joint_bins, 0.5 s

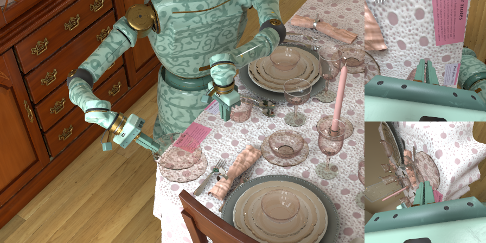R joints 75 62 -31 83 131 -85 68, 678 -360 79, 46 66 -59, -34 -48 -81, 2. L joints 116 -13 -78 51 128 -125 32, 613 -98 54, 0 0 -100, -97 -25 0, 6. Torso joints 88. Camera 1952 -614 1400, -70 19 -69, 34 94 -8

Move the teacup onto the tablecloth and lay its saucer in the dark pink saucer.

128 128 128 128 128 128 128 0 123 130 127 132 122 133 126 0 128
